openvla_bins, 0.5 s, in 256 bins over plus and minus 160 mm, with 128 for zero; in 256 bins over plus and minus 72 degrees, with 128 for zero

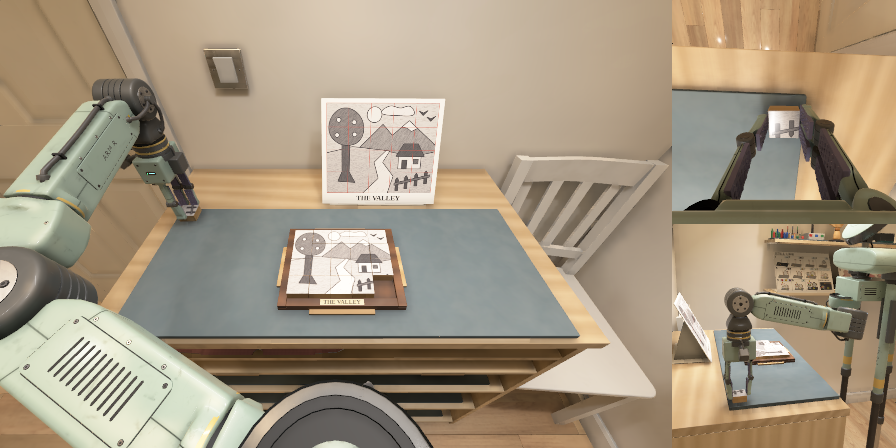R -369 -44 638, 0 71 70, -4 -70 71, 39. Base. Head 0 45. Camera 467, 0 -71 -70

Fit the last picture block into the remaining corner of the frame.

167 120 94 128 116 116 66 128 128 128 128 128
